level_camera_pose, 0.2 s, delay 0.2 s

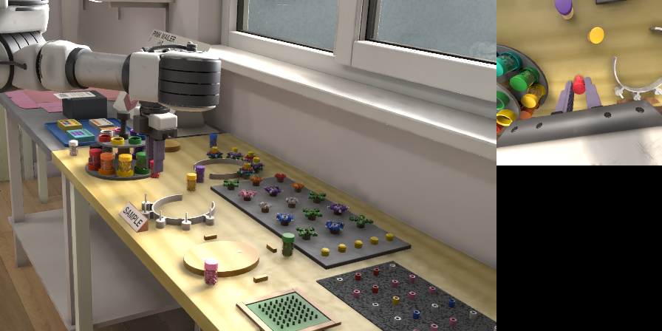R -184 427 1297, 0 100 0, 60 0 -80, 21. Base. Camera 488, 2 31 95, 100 -5 0
R454607574500600500560500420021 B500500500

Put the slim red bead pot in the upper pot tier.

R442593585500600500560500420016
